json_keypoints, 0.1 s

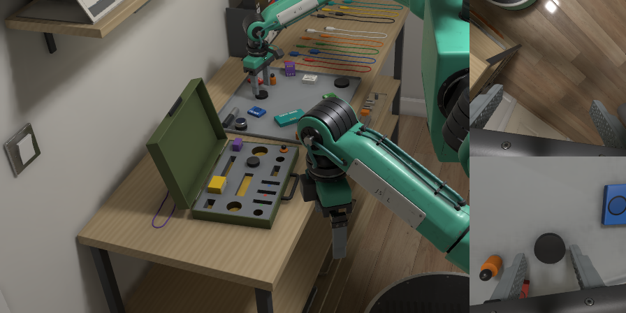R 608 -501 40, -1 0 -100, 44 90 0, 55. L 342 490 343, -1 0 -100, -30 96 0, 110. Base. Camera 295 1333 1118, 19 -79 -59, -98 -16 -10
{"right": {"points": [609.1, -501.1, 160.3, 592.2, -534.5, 40.3, 624.8, -467.2, 40.3]}, "left": {"points": [342.6, 489.8, 463.4, 322.7, 552.0, 343.6, 361.3, 427.9, 343.2]}, "base": [0.0, 0.0, 0.000]}

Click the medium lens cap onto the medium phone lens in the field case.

{"right": {"points": [608.9, -500.3, 159.4, 592.1, -533.8, 39.4, 624.8, -466.5, 39.3]}, "left": {"points": [342.6, 489.5, 463.5, 322.6, 551.8, 343.7, 361.2, 427.6, 343.3]}}
